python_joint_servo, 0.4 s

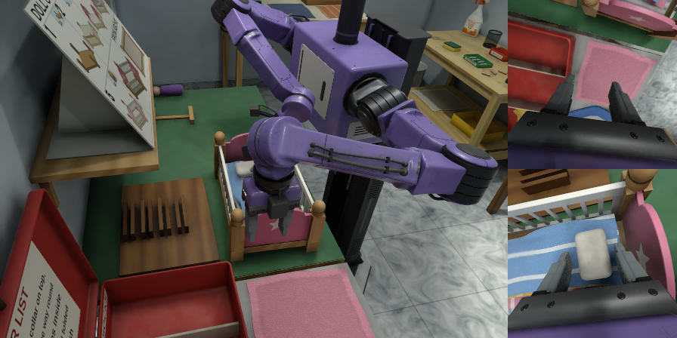R joints 118 -9 71 118 -71 -95 -16, 330 80 110, 53 -8 -84, -14 -99 0, 68. L joints 154 81 38 106 59 124 -115, 435 434 231, 0 0 -100, -100 6 0, 55. Torso joints 676. Base. Camera 656 888 793, -29 -72 -63, -94 34 5
right.servo_j([2.056, -0.152, 1.242, 2.053, -1.238, -1.667, -0.288])
right.gripper.move(0.068)
left.servo_j([2.696, 1.414, 0.670, 1.851, 1.021, 2.159, -1.999])
left.gripper.move(0.055)
torso.move(0.676)
base.move(0.000, 0.000, 0.000)

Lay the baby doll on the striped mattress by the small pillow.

right.servo_j([2.123, -0.092, 1.331, 2.062, -1.124, -1.720, -0.338])
left.servo_j([2.696, 1.414, 0.670, 1.852, 1.021, 2.160, -1.999])
